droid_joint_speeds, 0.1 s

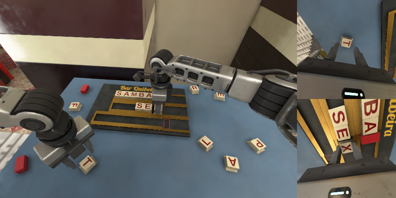R joints 72 14 -82 74 -108 88 -26, 495 -40 35, 0 0 -100, 100 -9 0, 33. L joints 99 57 -118 139 77 -73 -46, 280 193 67, 0 0 -100, 78 -63 0, 48. Torso joints 414. Base. Head 0 46. Camera 120 0 468, 70 0 -72, 0 -100 0

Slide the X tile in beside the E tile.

[0.01, -0.10, 0.00, -0.10, 0.00, 0.00, 0.01, 0.80, 0.00, 0.00, 0.00, 0.00, 0.00, 0.00, 0.00, 0.57, -0.001, 0.000, 0.000, 0.00, 0.00, 0.00]
